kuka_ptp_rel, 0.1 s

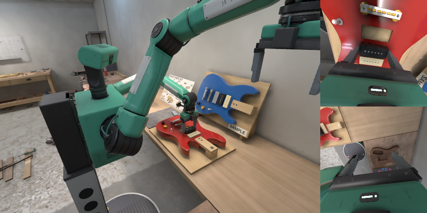R joints 146 -7 93 78 -145 -104 -77, 387 -570 542, 0 0 -100, 0 -100 0, 110. L joints 104 8 -108 93 -77 73 -9, 541 -60 94, 1 0 -100, 100 0 1, 85. Torso joints 624. Base. Camera -19 -737 655, 42 81 -41, 87 -49 -6

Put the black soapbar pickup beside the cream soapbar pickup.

L: PTP_REL {A1 -0.29, A2 0.01, A3 -0.01, A4 -0.02, A5 -0.28, A6 -0.05, A7 0.06}
L: GRIP(75.2)
